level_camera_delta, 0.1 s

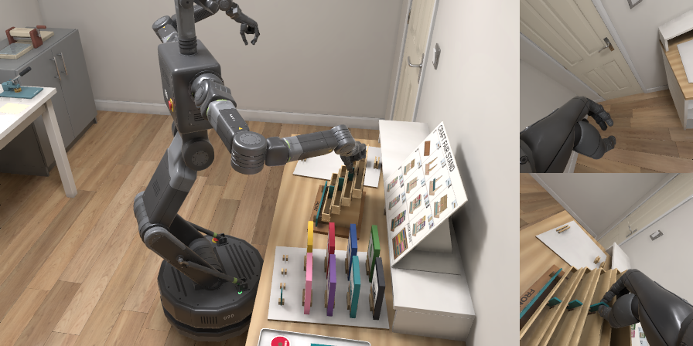R 304 928 1363, 24 97 4, 33 -12 94, 0, tips 15 38 124, 17 52 126, 6 45 62, -10 43 56, -22 42 50. L -55 767 2171, 1 100 0, -94 0 -35, 16, tips 15 -31 124, 24 -62 126, 6 -63 125, -10 -40 66, -21 -39 60. Base. Camera 1128, -1 57 82, 100 1 0

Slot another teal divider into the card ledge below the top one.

R500509500500500500501t501510497i502488495m500500500r500500500l500500500 L500500500500500500499t500500500r500500500l500501500 B500500500
